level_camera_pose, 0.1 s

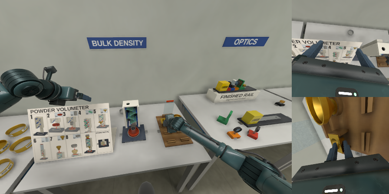R 149 551 500, -10 72 69, 10 70 -71, 20. L -334 263 390, 1 72 70, 100 1 -2, 106. Base. Camera 607, 0 54 84, 100 0 0
R537638375490572569510570429020 L417566348501572570600501498106 B500500500

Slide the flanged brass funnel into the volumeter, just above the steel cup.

R538638375490572569510570429000
